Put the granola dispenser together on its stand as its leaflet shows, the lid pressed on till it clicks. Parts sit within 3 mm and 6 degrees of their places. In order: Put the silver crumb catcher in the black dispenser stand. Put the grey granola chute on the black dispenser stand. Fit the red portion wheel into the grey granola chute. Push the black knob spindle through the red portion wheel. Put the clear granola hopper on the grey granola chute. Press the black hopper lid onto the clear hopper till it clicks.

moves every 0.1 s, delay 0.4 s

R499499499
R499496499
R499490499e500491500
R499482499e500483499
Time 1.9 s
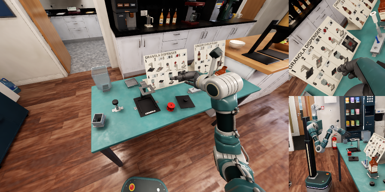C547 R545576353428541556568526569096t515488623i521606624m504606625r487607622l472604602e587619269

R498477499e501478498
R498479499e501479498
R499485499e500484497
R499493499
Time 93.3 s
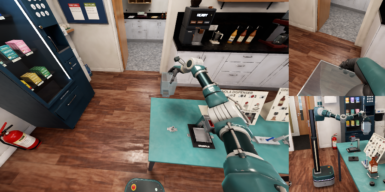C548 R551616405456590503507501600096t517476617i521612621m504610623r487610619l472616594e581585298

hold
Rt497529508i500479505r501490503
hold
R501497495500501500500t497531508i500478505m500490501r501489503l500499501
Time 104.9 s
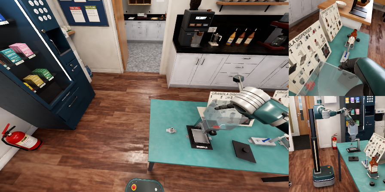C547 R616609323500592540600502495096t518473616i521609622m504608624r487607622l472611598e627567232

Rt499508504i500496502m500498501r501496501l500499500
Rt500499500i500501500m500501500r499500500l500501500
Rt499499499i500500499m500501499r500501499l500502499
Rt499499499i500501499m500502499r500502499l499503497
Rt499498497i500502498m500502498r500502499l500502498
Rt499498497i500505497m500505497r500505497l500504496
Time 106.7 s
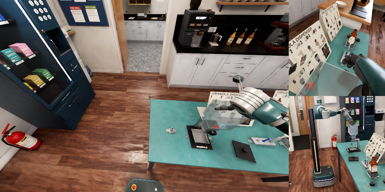C547 R616609323501592540600502495096t515467610i521625611m504626613r487626608l470622587e627568232

R499485499
hold
hold
hold
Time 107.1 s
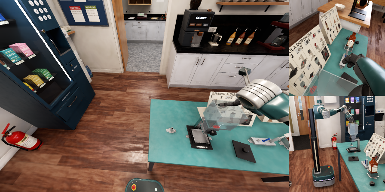C547 R616600323501592540600501495096t515468611i521625611m504626613r487627608l470622587e627567232

R488484509
R480471517501499500500
R483476516
R492490506
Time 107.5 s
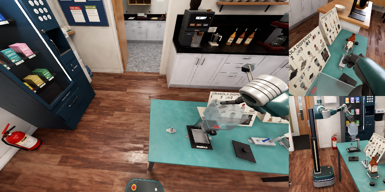C547 R616597323501592540600501495096t515468611i521625611m504626613r487627608l470622587e627567233

hold
hold
hold
hold
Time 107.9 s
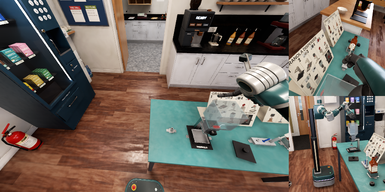C547 R611589328500592540600502496096t515468611i521625611m504626613r487626608l470622587e625575243

R498500501
R499500501
hold
hold
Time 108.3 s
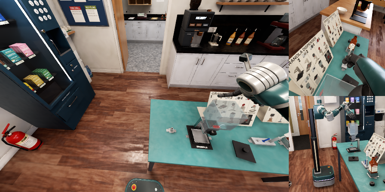C547 R611589328500591541600501496096t515468611i521625611m504626613r487627608l470622587e625576244

hold
B499499500
R498499499 B498495500
B495490500
B493483500
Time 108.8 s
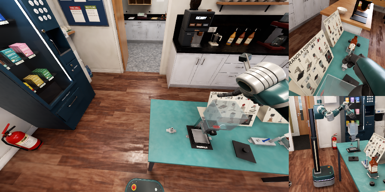C547 R611590328500591541600502496096t515468611i521625611m504626613r487627608l470622587e624576244

B490478500
B488472500
B485468500
B484464500
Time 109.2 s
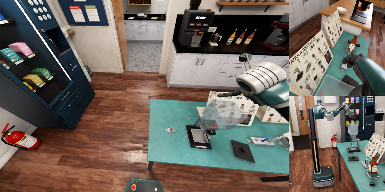C547 R611589328500591540600501496096t515468611i521625611m504626613r487626608l470622587e625576244

B482460500
B481457500
B479454500
B478452500
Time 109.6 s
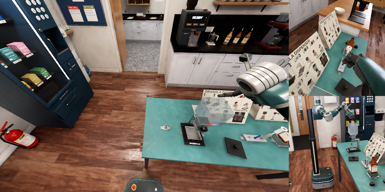C547 R611590328500591540600501496096t515468611i521625611m504626613r487627608l470622587e623575244

B477450500
B477449500
B477449500
B477449500
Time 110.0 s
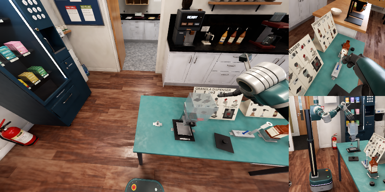C547 R611590328500591540600501496096t515468611i521625611m504626613r487627608l470622587e622576245

B478450500
B479452500
B480455500
B481458500
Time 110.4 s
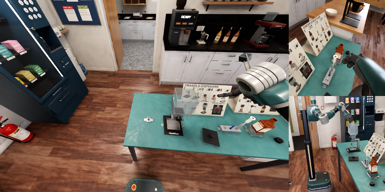C547 R611590328500591541600502496096t515468611i521625611m504626613r487627608l470622587e622576246

B482461500
B484464500
B486469500
B488474500
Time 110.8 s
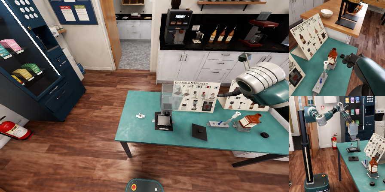C547 R611590328500591541600502496096t515468611i521625611m504626613r487627608l470622587e622576246

B491480500
B493485500
B496490500
hold
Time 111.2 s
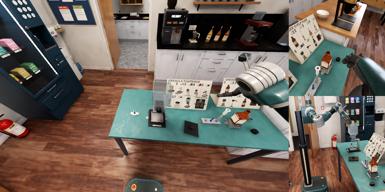C547 R611590329500591541600502496096t515468611i521625611m504626613r487627608l470622587e622576246

hold
hold
hold
hold
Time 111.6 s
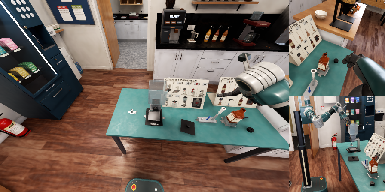C547 R610589329500591541600501496096t515468611i521625611m504626613r487627608l470622587e624576245

hold
Ri500499501
Rt500504504i501495505m500497502r500491504l501498502
Rt502510508i502486511m501491507r500455507l501482513
